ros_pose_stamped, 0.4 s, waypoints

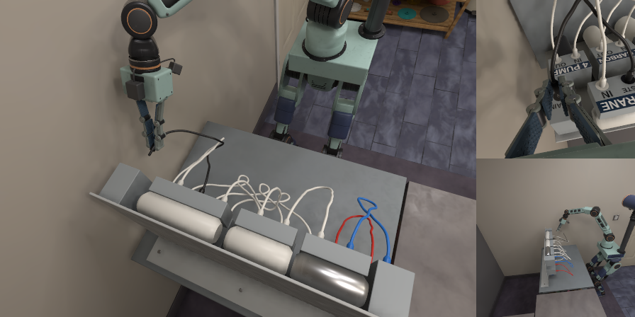R 631 -272 373, 49 2 -87, -2 100 1, 12. Base. Camera 858 149 948, -38 -30 -87, -40 90 -14
pose: {position: {x: 0.6313, y: -0.2717, z: 0.3728}, orientation: {x: -0.010, y: 0.968, z: 0.006, w: 0.252}}
gripper: {position: 0.0123}
base: {forward: 0.0000, left: 0.0000, turn_left: 0.000}

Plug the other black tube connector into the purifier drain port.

pose: {position: {x: 0.6687, y: -0.2776, z: 0.3432}, orientation: {x: -0.009, y: 0.967, z: 0.004, w: 0.255}}
gripper: {position: 0.0004}
base: {forward: -0.0001, left: 0.0000, turn_left: 0.000}
